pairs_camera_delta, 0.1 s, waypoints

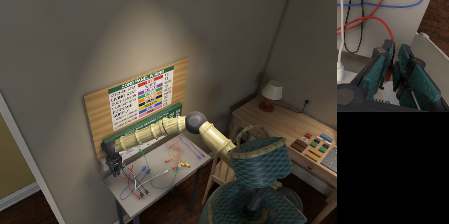R -330 371 1424, -9 74 66, -75 38 -53, 11. Camera 1332, 5 -78 -63

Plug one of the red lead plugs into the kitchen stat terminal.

position x=-4 y=-7 z=+5 rotation rx=+0.0 ry=-0.2 rz=-0.2 grip=-11
